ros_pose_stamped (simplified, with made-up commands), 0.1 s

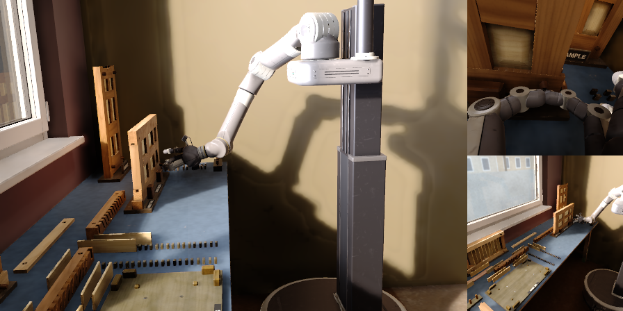R 688 -350 60, 95 -11 -29, -8 -99 11, 0, tips 0 -10 155, 30 109 169, 0 6 158, -30 107 170. Base. Camera 422 1704 529, -2 -98 -21, -100 3 -4
pose: {position: {x: 0.6883, y: -0.3498, z: 0.0604}, orientation: {x: 0.802, y: 0.001, z: 0.593, w: 0.070}}
gripper: {position: 0.0000}
thumb: {thumb_x: 0.0000, thumb_y: -0.0105, thumb_z: 0.1549}
index: {index_x: 0.0303, index_y: 0.1087, index_z: 0.1689}
middle: {middle_x: 0.0000, middle_y: 0.0059, middle_z: 0.1579}
ring: {ring_x: -0.0303, ring_y: 0.1073, ring_z: 0.1697}
base: {forward: 0.0000, left: 0.0000, turn_left: 0.000}

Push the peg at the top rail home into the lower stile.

pose: {position: {x: 0.7033, y: -0.3488, z: 0.0623}, orientation: {x: 0.802, y: 0.001, z: 0.593, w: 0.071}}
thumb: {thumb_x: 0.0000, thumb_y: 0.0012, thumb_z: 0.1492}
index: {index_x: 0.0303, index_y: 0.1007, index_z: 0.1739}
middle: {middle_x: 0.0000, middle_y: -0.0150, middle_z: 0.1451}
ring: {ring_x: -0.0303, ring_y: 0.0993, ring_z: 0.1747}
base: {forward: 0.0002, left: 0.0000, turn_left: 0.001}
